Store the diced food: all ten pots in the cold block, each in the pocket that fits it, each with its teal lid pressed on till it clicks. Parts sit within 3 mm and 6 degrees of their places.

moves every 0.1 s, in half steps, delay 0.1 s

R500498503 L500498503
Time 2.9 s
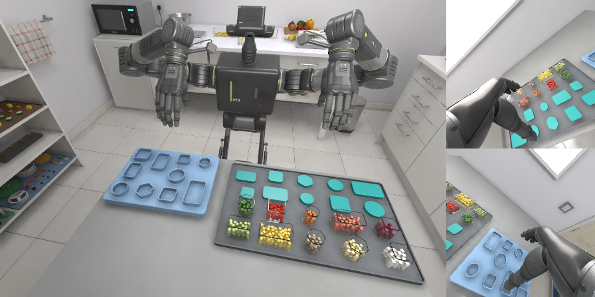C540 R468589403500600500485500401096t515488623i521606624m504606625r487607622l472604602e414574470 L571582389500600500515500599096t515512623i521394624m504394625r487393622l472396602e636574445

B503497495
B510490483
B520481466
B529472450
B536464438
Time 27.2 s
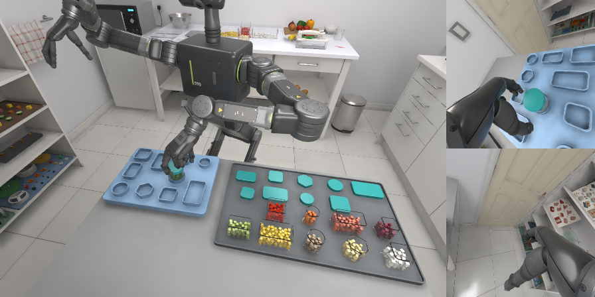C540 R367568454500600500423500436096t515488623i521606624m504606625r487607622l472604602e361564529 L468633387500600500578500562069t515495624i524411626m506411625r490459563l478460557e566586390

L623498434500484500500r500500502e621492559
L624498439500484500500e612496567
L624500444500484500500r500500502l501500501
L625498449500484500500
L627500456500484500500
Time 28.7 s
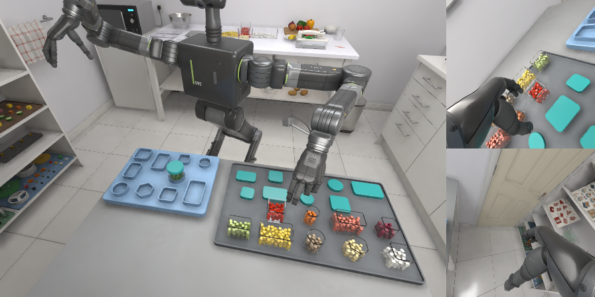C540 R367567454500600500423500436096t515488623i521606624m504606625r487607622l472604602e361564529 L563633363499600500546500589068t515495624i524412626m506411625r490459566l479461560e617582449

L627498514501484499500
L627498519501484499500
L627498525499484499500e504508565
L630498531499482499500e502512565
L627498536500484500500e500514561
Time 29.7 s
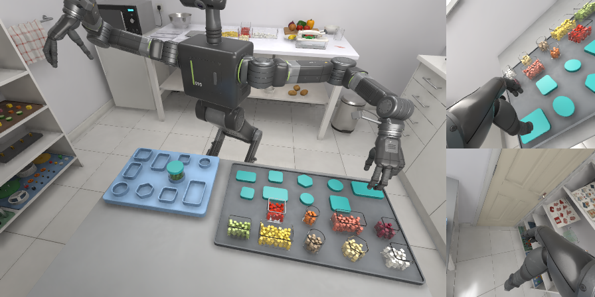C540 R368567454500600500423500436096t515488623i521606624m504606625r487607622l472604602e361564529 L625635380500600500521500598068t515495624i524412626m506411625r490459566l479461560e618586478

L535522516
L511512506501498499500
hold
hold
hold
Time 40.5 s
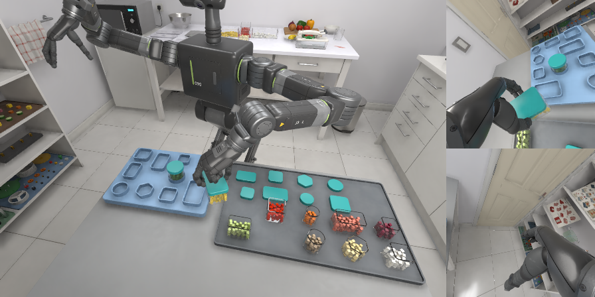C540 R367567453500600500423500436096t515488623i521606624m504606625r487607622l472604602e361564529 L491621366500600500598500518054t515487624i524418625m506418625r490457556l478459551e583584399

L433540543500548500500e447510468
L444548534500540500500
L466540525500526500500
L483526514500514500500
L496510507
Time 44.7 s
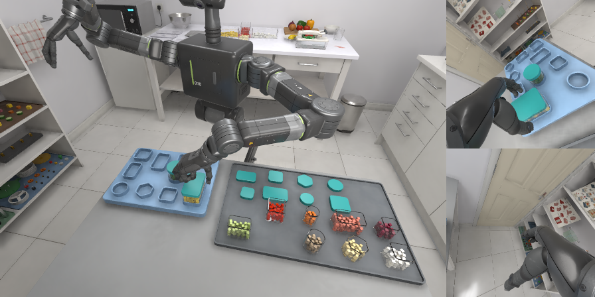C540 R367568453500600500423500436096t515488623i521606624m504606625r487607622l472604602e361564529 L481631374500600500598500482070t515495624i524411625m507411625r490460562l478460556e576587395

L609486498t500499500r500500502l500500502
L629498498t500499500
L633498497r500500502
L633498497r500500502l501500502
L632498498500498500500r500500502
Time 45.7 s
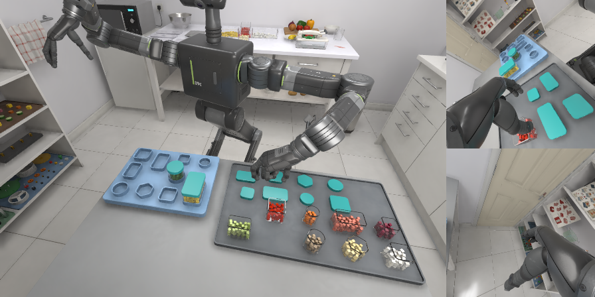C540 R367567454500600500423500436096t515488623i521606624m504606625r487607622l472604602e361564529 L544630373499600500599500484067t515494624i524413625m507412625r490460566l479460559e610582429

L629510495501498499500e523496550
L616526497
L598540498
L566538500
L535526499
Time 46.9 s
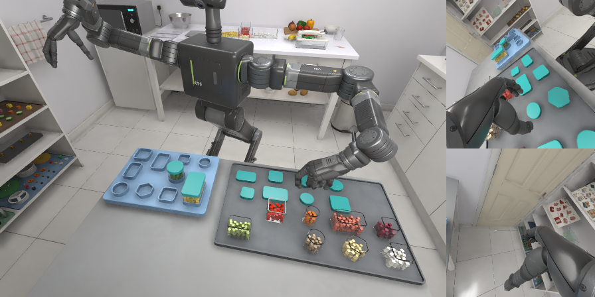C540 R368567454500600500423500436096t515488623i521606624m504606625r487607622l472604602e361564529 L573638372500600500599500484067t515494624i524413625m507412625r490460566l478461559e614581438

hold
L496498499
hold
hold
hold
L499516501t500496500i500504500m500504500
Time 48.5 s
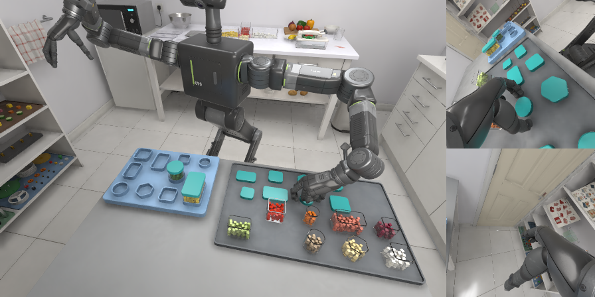C540 R367567454500600500423500436096t515488623i521606624m504606625r487607622l472604602e361564529 L573654372500600500599500484058t515490625i524417625m506417625r490460567l479461559e612582434

hold
Lm500499500
Lt500498500i500503500m500503500
Lt500495500i500505500m500505500
Li500505500
Lt500495500i500505500m500505500
Lt500496500i500505500m500505500
Lt500496500i500505500m500505500
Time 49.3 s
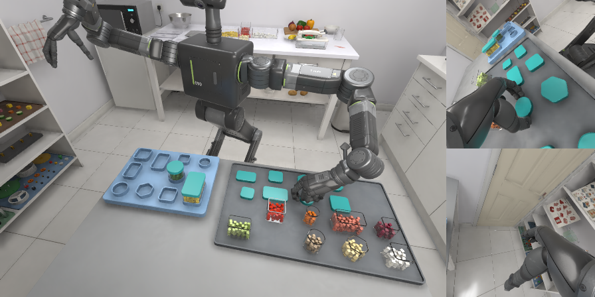C540 R367567454500600500423500436096t515488623i521606624m504606625r487607622l472604602e361564529 L572654372500600500599500484045t515484625i524424625m506424625r490460567l479461559e612582434

Lt500496500i500505500m500505500
Lt500501500i500501500m500505500
Lt500494499i500503499m500502499r500500499
Lt501480496i499509498m500508497r500500497l500499498
Lt503467490i498515496m499513495l501500497
Lt503464489i498517496m499516495r500500497l501499497
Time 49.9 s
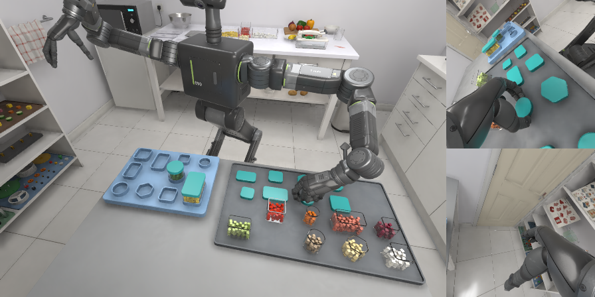C540 R367567454500600500423500436096t515488623i521606624m504606625r487607622l472604602e361564529 L573654372500600500599500484039t515482624i524428625m506427625r490460565l478461558e612582434

L499496501i498518495m499517494r500500497l501499497
L499490501i498519495m500518494r500500497
L499478499r500500497l500500498
L496454490t503465488r500500497l500500498
L493430476
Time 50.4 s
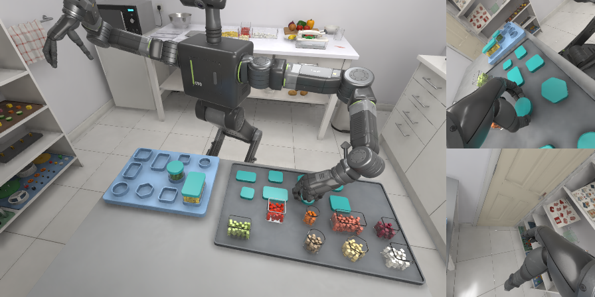C540 R368567454500600500423500436096t515488623i521606624m504606625r487607622l472604602e361564529 L573652372500600500599500484038t515481624i524429625m506428625r490460560l479460554e613581435

L488416453r500499497l500499498
L483422430
L480446419
L482472423r499499499l500499499
L487496446
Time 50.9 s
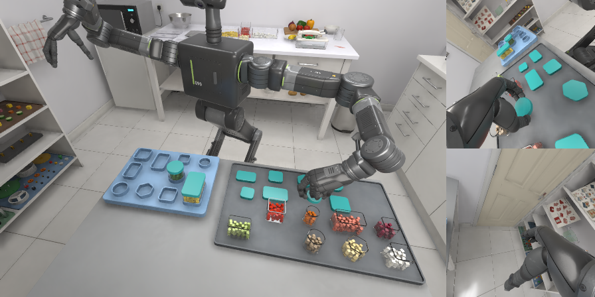C540 R367567454500600500423500436096t515488623i521606624m504606625r487607622l472604602e361564529 L570635357500600500599500484038t515481624i524428625m506427625r490459557l478459552e606583423

L491508470
L496508490r500499499
hold
hold
hold
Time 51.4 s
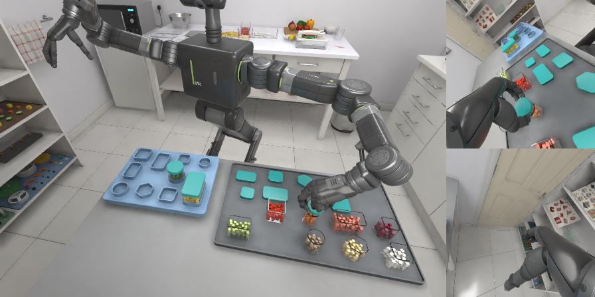C540 R367567454500600500423500436096t515488623i521606624m504606625r487607622l472604602e361564529 L568636352500600501599500484038t515481624i524428625m506427625r490458556l478458551e603584419

hold
L500502500
L500506500
L500508503
L499510501
L499510501
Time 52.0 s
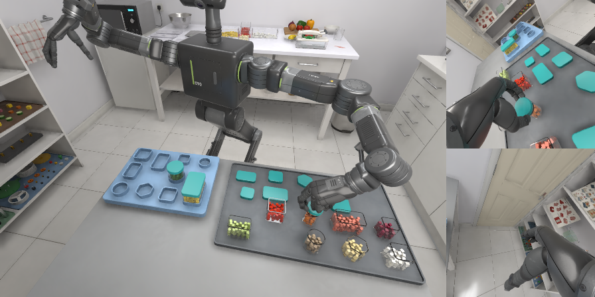C540 R367567454500600500423500436096t515488623i521606624m504606625r487607622l472604602e361564529 L569638352500600500599500484038t515481624i524428625m506427625r490458556l478458551e604584419

L499510501
L499510501
L499510501
L499510501
L499510501
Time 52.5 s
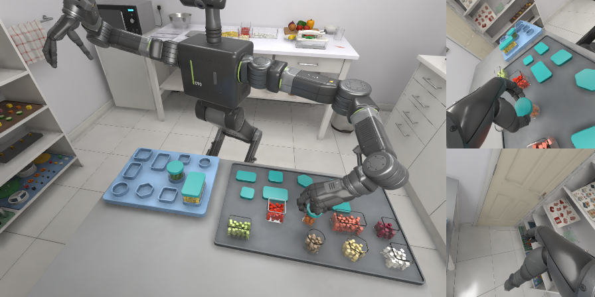C540 R367567454500600500423500436096t515488623i521606624m504606625r487607622l472604602e361564529 L569641352500600500599500484038t515481624i524428625m506427625r490458556l478458551e603585419

L499510501
L500510500
L500512500
L500516500499500499500
L500518500
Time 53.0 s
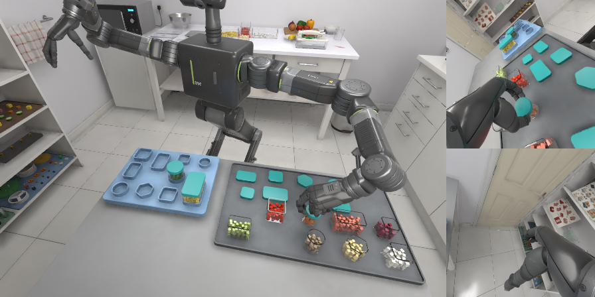C540 R367567454500600500423500436096t515488623i521606624m504606625r487607622l472604602e361564529 L569643352500600500599500485038t515481624i524429625m506428625r490458556l478458551e603585419

L500516500
L500516500
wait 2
L501504499
L499490501
L490460507501502499500
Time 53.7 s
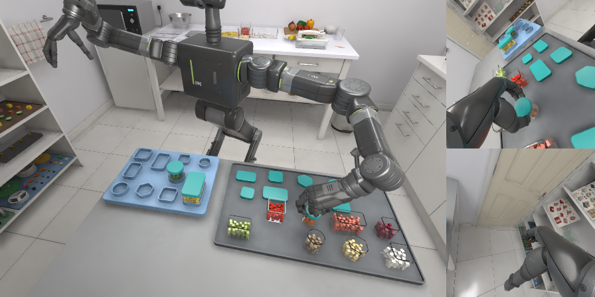C540 R367567454500600500423500436096t515488623i521606624m504606625r487607622l472604602e361564529 L568643352500600499599500484038t515481624i524429625m506428625r490458556l478458551e604585419

L474426516500504500500
L448404536500510500500
L423404555500514500500t505464489i498517496r500499500
L404426568500516500500
L395452573500518500500
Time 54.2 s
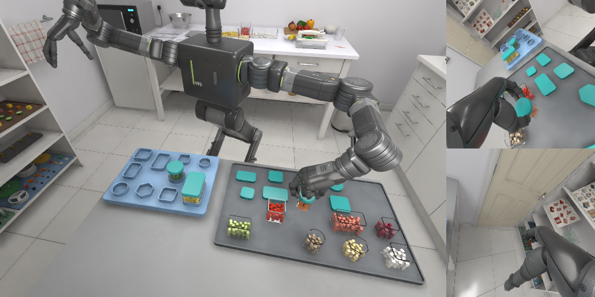C540 R367567454500600500423500436096t515488623i521606624m504606625r487607622l472604602e361564529 L557625360500600499597499477038t515481624i524428625m506428625r490457556l478458551e606583422

L390478576501518501500
L390492576501518501500
L390498576501518501500
L390498576501520501500
L390500576501520501500t502465488i498519495m499517494
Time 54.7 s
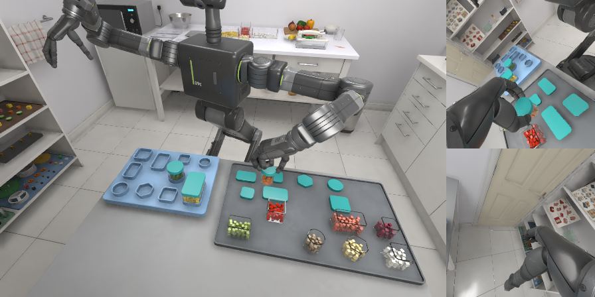C540 R367567454500600500423500436096t515488623i521606624m504606625r487607622l472604602e361564529 L530621378501600499593499462038t517480624i524428625m506428625r490457556l478458551e604583419

Re501500499 L388500577501520501500e464500454
L391500577501518501500
L392500576501518501500
L391512577501520501500
L391524574501520501500
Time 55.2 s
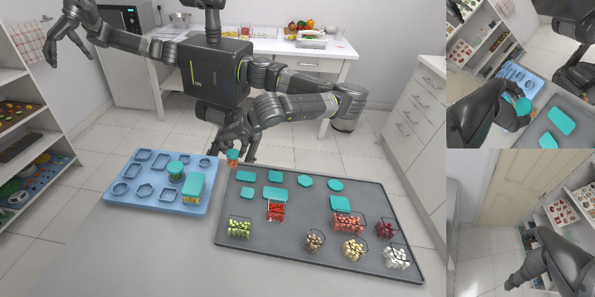C540 R367567454500600500423500436096t515488623i521606624m504606625r487607622l472604602e361564529 L503621397501600500585499448038t516480624i524428625m505427625r490457556l478458551e591584405

L403540566500516500500e425508442
L420552558500514500500e433512453
L448542539e452512471
L471528522500506503500e478512485
L490510507
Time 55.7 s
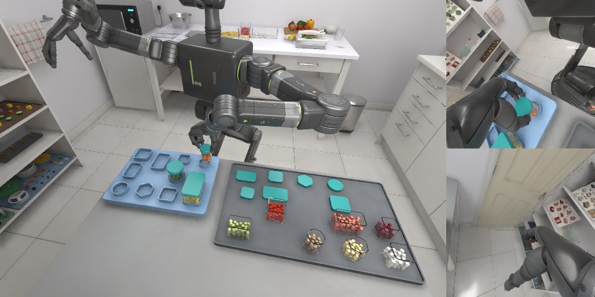C540 R367568454500600500423500436096t515488623i521606624m504606625r487607622l472604602e361564529 L483631411501600500578499438038t516480624i524428625m505427625r490457556l478458551e576586395

L499502501
hold
hold
hold
Lt502465489
hold
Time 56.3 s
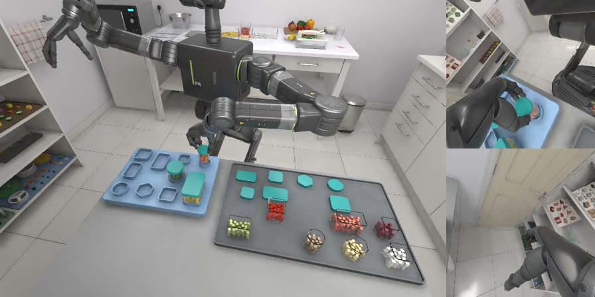C540 R367567454500600500423500436096t515488623i521606624m504606625r487607622l472604602e361564529 L482632411500600500578500437038t516480624i524428625m505427625r490457556l478458551e576587395

L506500500
hold
hold
hold
hold
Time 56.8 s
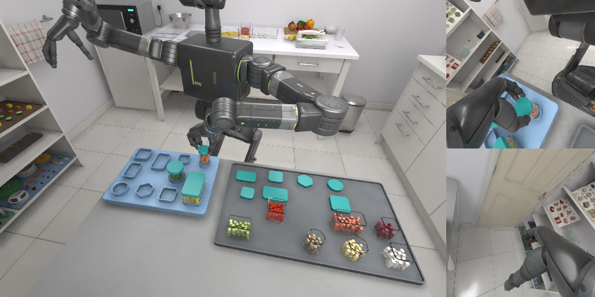C540 R367567454500600500423500436096t515488623i521606624m504606625r487607622l472604602e361564529 L483632411500600500578500437038t515481624i524429625m505427625r490457556l478458551e577587395

L500502500501500499500
L500506500504500496500
L500510500
L500510500
L501510501
L503510500
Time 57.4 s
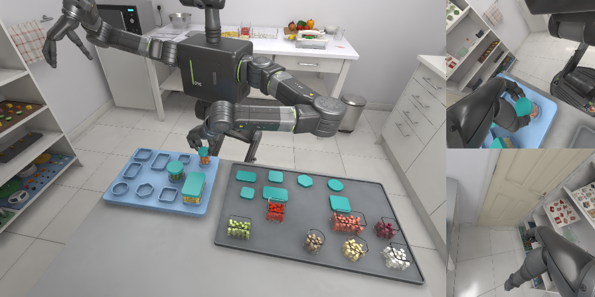C540 R367567454500600500423500436096t515488623i521606624m504606625r487607622l472604602e361564529 L483635411502600502578500437038t515481624i524429625m505427625r490457556l478458551e576588394

L503512500
L501512499
L501510499
L503510500
hold
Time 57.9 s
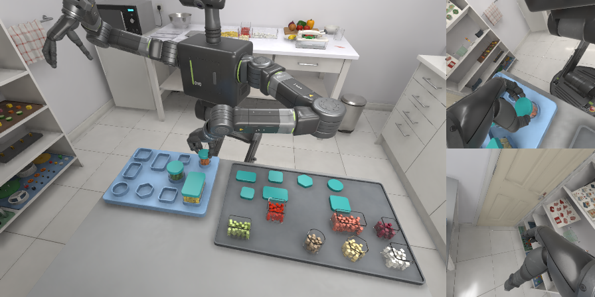C540 R367567454500600500423500436096t515488623i521606624m504606625r487607622l472604602e361564529 L483638411502600502578500437038t514481624i525429625m505427625r490457556l478458551e576589395

hold
hold
L503500500497500503500t502482496i498510498m501509498
L503498500496500504500t501500500i500501500m500501500
Lt500501500i500499500m500499500
Lt500501500i500498500m499499500
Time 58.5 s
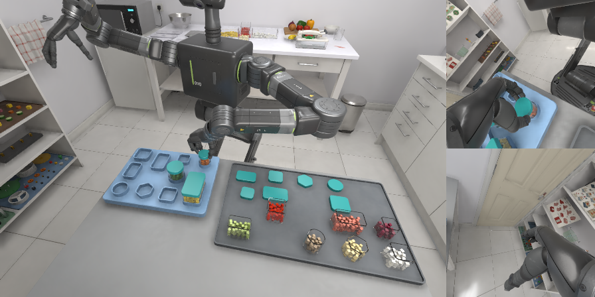C540 R367567454500600500423500436096t515488623i521606624m504606625r487607622l472604602e361564529 L483638411500600500578500437040t514482624i524428626m506426625r490457556l478458551e577589395

L500498500t500501500i500498500m500498500
L500496500t500502500i500498500m500498500
L501486499t500507500i500492500m500491500r500502503l501502502
L506474497500498500500t501511500i500488500m500487500r500503504l501503503
L521462488500494500500t501509500i499490500m501491500r500502507l500502505
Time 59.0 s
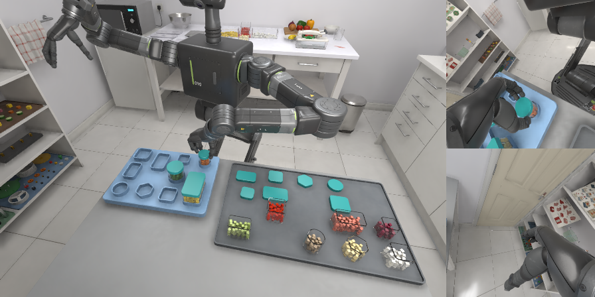C540 R367567454500600500423500436096t515488623i521606624m504606625r487607622l472604602e361564529 L483636411500600500578500437052t514487624i525421626m505419625r490458558l479459552e577588395

L543458475500490500500t501505500l500501504
L574470459500484500500t500501500r500500504
L599488450500480500500r500500502l501500502
L617498448500476500500r500500502
L625500454500474500500r500500502l500500502
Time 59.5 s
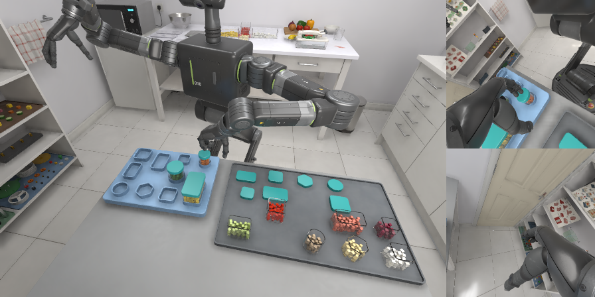C540 R367567454500600500423500436096t515488623i521606624m504606625r487607622l472604602e361564529 L499630402500600500585500447065t515494624i524414626m506413625r490460564l479461557e595585409

L628498466501474499500
L629500476500472497500
L630502485499472499500e569488617
L630508497499474499500
L619524505501476499500
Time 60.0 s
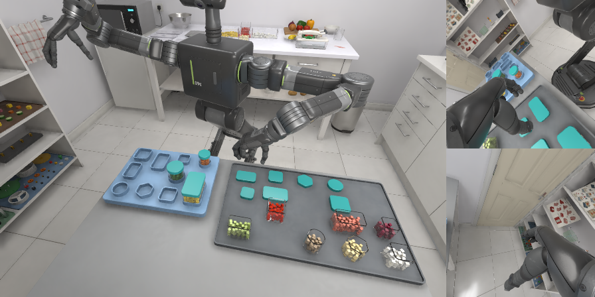C540 R367567454500600500423500436096t515488623i521606624m504606625r487607622l472604602e361564529 L531630395500600499595500469065t515494624i524414626m506413625r490460566l478461559e613582437

L602538510501480499500
L569538508501486499500
L538526505
L513514502
hold
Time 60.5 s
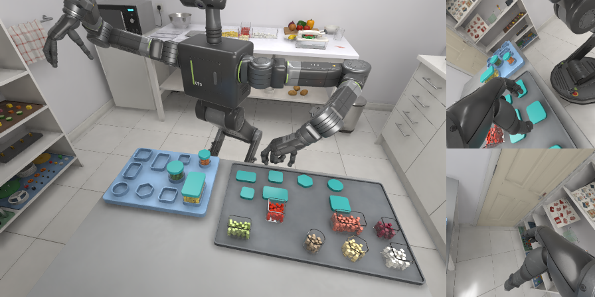C540 R368567454500600500423500436096t515488623i521606624m504606625r487607622l472604602e361564529 L551638398500600500598500481065t515494624i524414626m506413625r490460566l478461559e617580451

hold
hold
hold
L499498499500498500500
L499508499
L499526499
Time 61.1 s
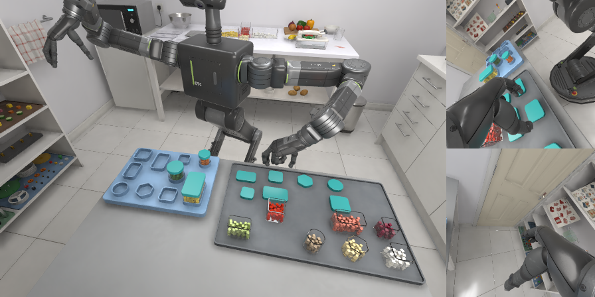C540 R367567454500600500423500436096t515488623i521606624m504606625r487607622l472604602e361564529 L551639397500600500598500481065t515494624i524414626m506413625r490460566l478461559e617579451

L499544499
L499556499
L499558499
L499550499
L497536500
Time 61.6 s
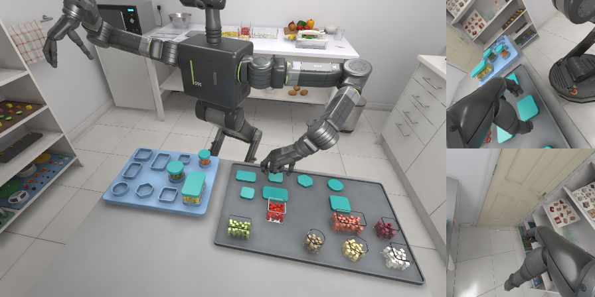C540 R367567454500600500423500436096t515488623i521606624m504606625r487607622l472604602e361564529 L551651397500600500598500481065t515494624i524414626m506413625r490460566l478461559e617579448

L499520501
L500508500
L499502499
hold
hold
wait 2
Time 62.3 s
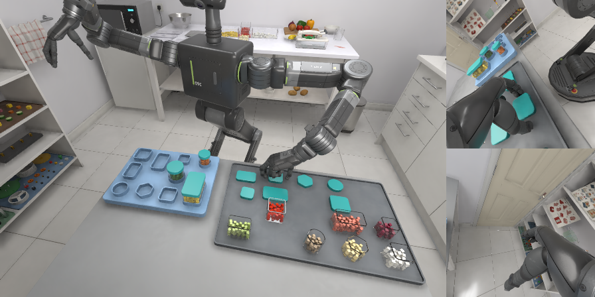C540 R367567454500600500423500436096t515488623i521606624m504606625r487607622l472604602e361564529 L551654397500600500598500481065t515494624i524414626m507413625r490460566l478461559e616579447

hold
hold
L496500499
hold
Lm499499500
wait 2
Lt500495500i500504500m500505500
hold
Li500504500
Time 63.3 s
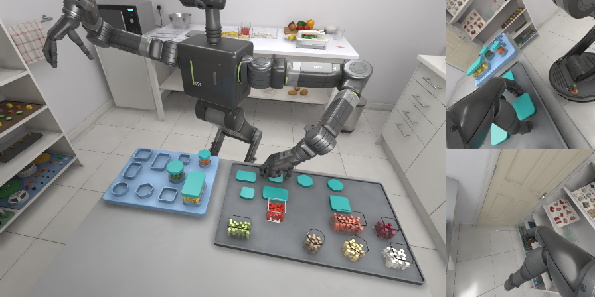C540 R367567454500600500423500436096t515488623i521606624m504606625r487607622l472604602e361564529 L550654397500600500598500481061t515491625i524415626m506415625r490460566l478461559e616580447

Lt500496500i500505500m500505500
Lt500496500m500505500
Lt500496500i500505500m500505500
Lt500496500i500505500m500505500
Lt500501500i500505500m501500500
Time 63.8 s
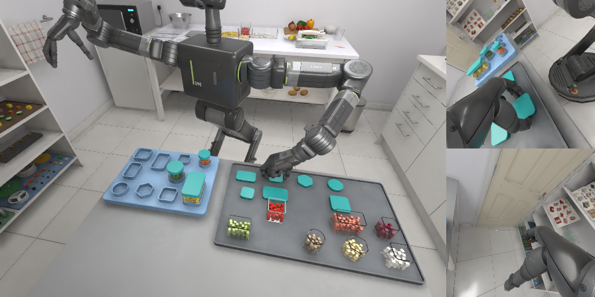C540 R367567454500600500423500436096t515488623i521606624m504606625r487607622l472604602e361564529 L550654397500600500598500481051t515487625i524421626m506421625r490460566l478461559e616580447

Lt500495499i500503499m500502499
Lt501480497i499508499m500509498r500500498l501499499
Lt503467492i499514497m499515496r500500497l501499497
Lt503464490i498517496m499517495
L500494500t503464490i498519496m500519495r500500497e501506504
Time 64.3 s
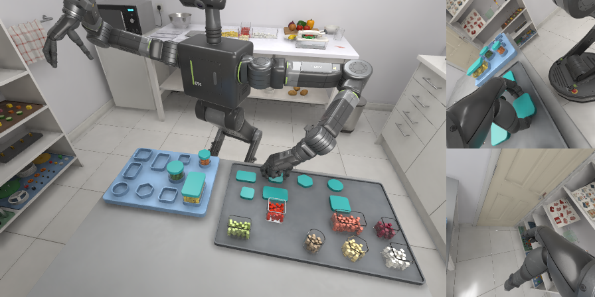C540 R367567454500600500423500436096t515488623i521606624m504606625r487607622l472604602e361564529 L550654397500600500598500481047t515484624i524422625m506422625r490460563l479460557e616580447

L500482500i498520496r500500497l500500498
L504460493500498500500l500500498
L512432483500492500500r500500497l500500498
L528420465500480500500i499518497l500499498
L548428443500466500500r500499497l500499498
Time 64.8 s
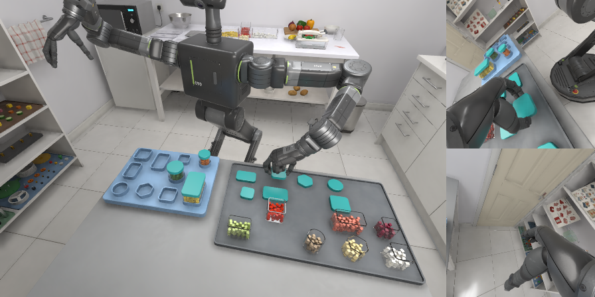C540 R367567454500600500423500436096t515488623i521606624m504606625r487607622l472604602e361564529 L553643394500600500599500487047t515485624i524423625m507423625r490460560l479460554e617580451

L567450422500454500500
L575476408500448500500i498518496r500499498l500499498
L581492403501444499500e497506486
L582500401501444499500
L582500401499442499500r499499499
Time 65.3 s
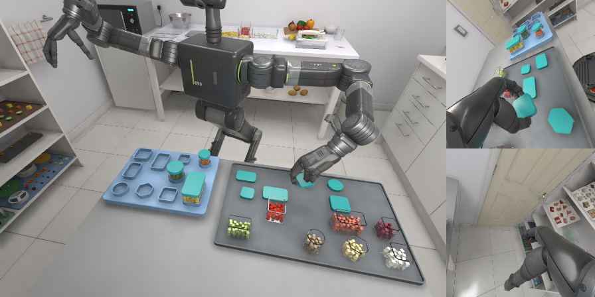C540 R368567454500600500423500436096t515488623i521606624m504606625r487607622l472604602e361564529 L572637373500600501595500530047t515485624i524423625m507423625r490459557l478458551e617580450

L582500401499442499500
L582498401499442499500
L581500403499444499500
L581500403500444497500
L581500400500442497500
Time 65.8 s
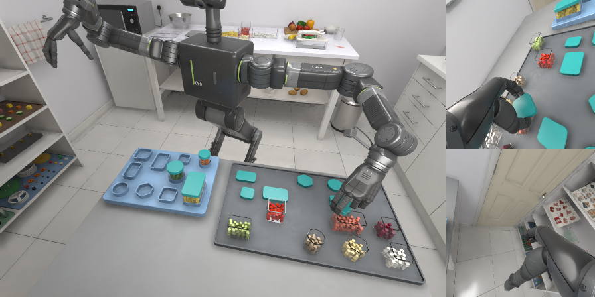C540 R368567454500600500423500436096t515488623i521606624m504606625r487607622l472604602e361564529 L593637349499600501569500572047t515485624i524423625m507423625r490458556l478458551e614580440

L580500401497442497500
L581500400497442497500
L575498408497446497500
L568498418500452497500
L551498437500464497500t504463489m498518494r500499499
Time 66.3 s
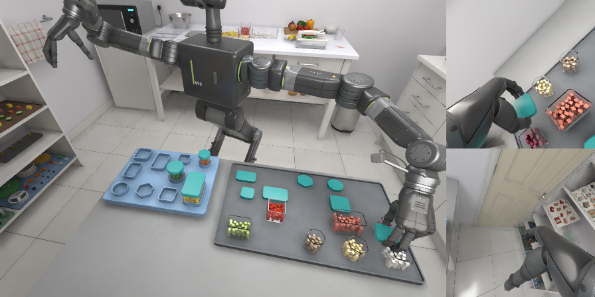C540 R368567454500600500423500436096t515488623i521606624m504606625r487607622l472604602e361564529 L613637326499600501529500596047t515485624i524423625m507423625r490458556l478458551e606583423

L529498461500478497500
L513498482497488497500
L503498494
hold
hold
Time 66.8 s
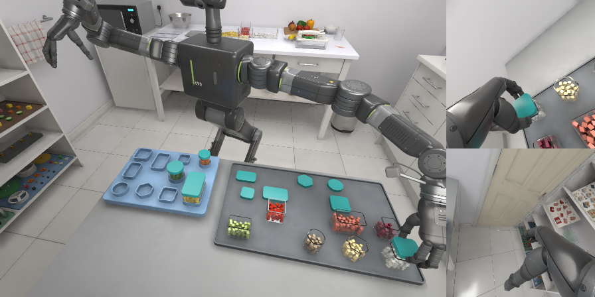C540 R367567454500600500423500436096t515488623i521606624m504606625r487607622l472604602e361564529 L617637321500600500519500598047t516485624i524423625m505423625r490457556l478458551e603584418

hold
hold
hold
L499496501
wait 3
L497498500500502500500
L497504500500504500500
L499508501500504500500
